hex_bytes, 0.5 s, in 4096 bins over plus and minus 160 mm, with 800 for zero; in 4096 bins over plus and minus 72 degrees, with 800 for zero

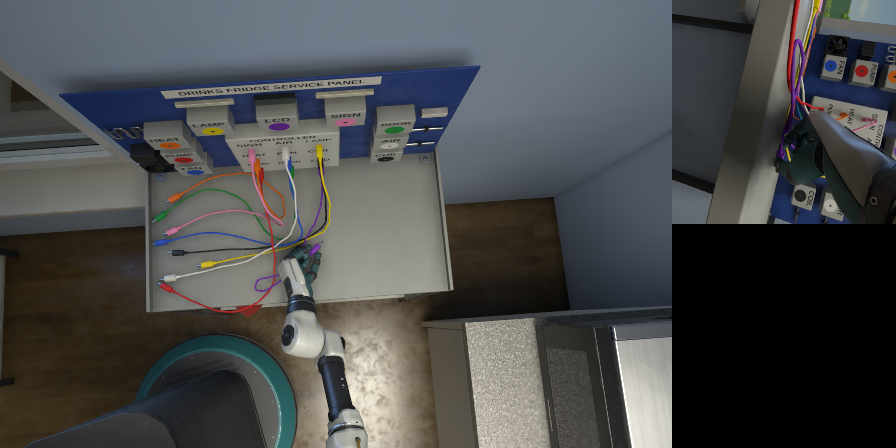R -56 1260 156, 52 52 67, -77 -4 63, 4, tips 14 34 123, 15 61 125, 7 44 68, -10 40 61, -21 39 55. Base. Camera 1270, 0 98 18, 100 0 0

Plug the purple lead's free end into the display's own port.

7DC80F823800800800EFD7FE7F38087FF80C8057F580082E8068038227F6801812800800800
